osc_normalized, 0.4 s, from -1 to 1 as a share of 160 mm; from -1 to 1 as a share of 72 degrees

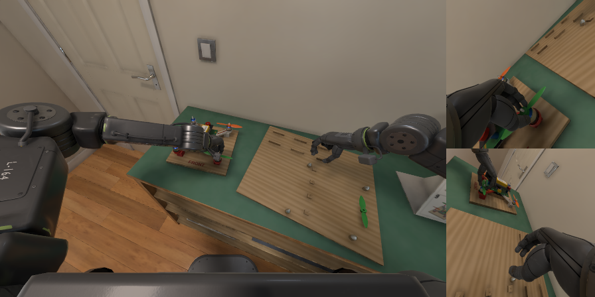R 427 -321 172, 0 1 -100, 87 50 0, 25, tips 13 20 105, 20 58 105, 5 58 105, -8 34 55, -17 33 50. L 498 23 90, 0 -5 -100, -87 48 -3, 15, tips 11 -25 105, 20 -52 105, 5 -53 105, -9 -36 47, -18 -35 43. Base. Head 0 50. Camera 130 -1 564, 64 0 -77, 0 -100 0

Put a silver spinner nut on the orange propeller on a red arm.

[0.000, 0.000, 0.000, 0.000, 0.000, 0.000, 0.38, 0.000, 0.000, 0.000, 0.000, 0.000, 0.000, 0.000, 0.000, 0.000, 0.000, 0.000, 0.000, 0.000, 0.000, 0.000, 0.000, 0.000, 0.000, 0.000, 0.000, 0.000, 0.36, 0.006, 0.021, 0.000, 0.000, -0.030, 0.000, 0.006, -0.026, -0.002, 0.001, 0.016, 0.035, 0.001, 0.007, 0.032, 0.000, 0.000, 0.000, 0.000, 0.000]
